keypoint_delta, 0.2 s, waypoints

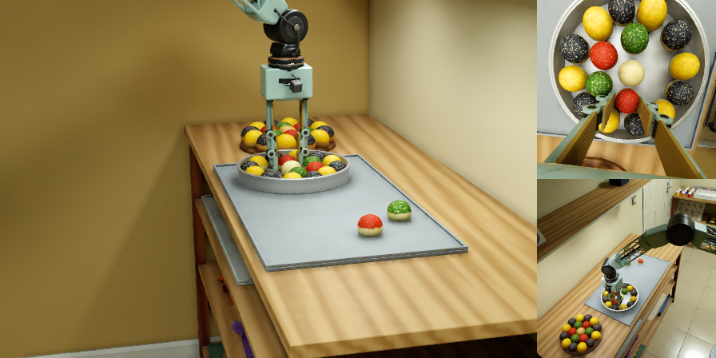R 33 588 2205, 0 100 0, -98 0 -17, 51. Base. Camera 630, -1 28 96, 100 2 0

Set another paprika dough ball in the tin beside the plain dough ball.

R501481500 B500500500
